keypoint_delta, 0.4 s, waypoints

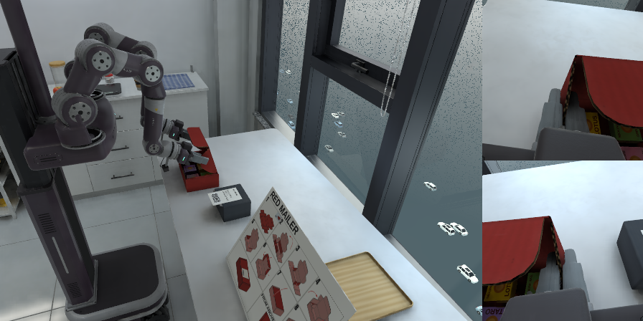R -144 693 1114, 80 49 34, 40 -3 -91, 7. L -204 697 1308, 85 50 19, 21 2 -98, 7. Base. Camera 838, 0 53 85, 100 -1 0

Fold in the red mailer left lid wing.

R464561491531423501526422509 L465560488526424515527423506
